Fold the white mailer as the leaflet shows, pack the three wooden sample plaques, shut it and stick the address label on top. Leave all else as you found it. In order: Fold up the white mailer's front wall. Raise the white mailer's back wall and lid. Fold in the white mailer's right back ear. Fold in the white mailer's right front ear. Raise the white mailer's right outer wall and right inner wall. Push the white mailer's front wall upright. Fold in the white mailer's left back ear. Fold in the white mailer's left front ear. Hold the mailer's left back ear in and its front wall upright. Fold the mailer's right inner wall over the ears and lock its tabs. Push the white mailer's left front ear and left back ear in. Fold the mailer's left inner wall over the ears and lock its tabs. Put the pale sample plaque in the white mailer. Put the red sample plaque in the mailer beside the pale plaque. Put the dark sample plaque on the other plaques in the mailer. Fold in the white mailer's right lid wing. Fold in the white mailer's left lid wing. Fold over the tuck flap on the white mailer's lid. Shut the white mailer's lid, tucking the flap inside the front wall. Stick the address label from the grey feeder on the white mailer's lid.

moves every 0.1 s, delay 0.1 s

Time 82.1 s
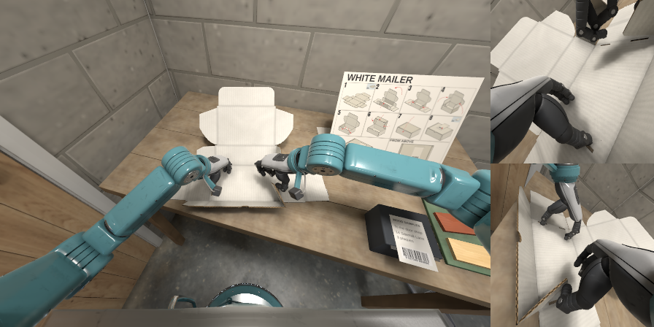C551 R522612324500600500429500570026t517519606i516575607m506544574e607566283 L480625332501600501458501409074t515499624i521410626m504409625e417598265 E500552

R533476503500488501500
R536486504501484501500
R539494507501482502500t499500500
R540497508501482503500
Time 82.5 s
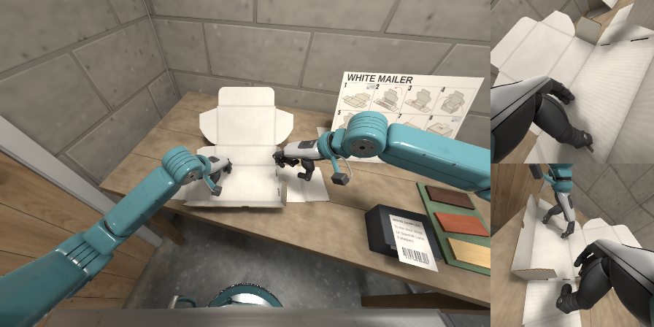C551 R537604326498600501417498555026t517519606i516575607m506544574e618557277 L480625332500600501458501409074t515498624i521410626m504409625e417598265 E500552

R539499508501482503500
R537504507501481502500
R534511507501481503500
R530520507501482504500
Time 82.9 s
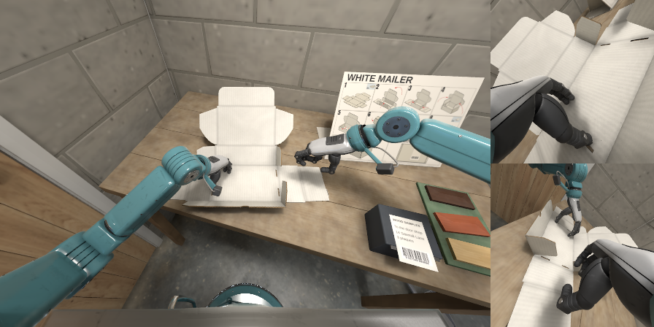C551 R553604329494600502405494531026t516519606i516575607m506544574e624554269 L480625332500600501458501409074t515498624i521410626m504409625e417598265 E500552

R527530506501482505500
R523538506501482505500
R519537505501484505500
R510524503500490502500
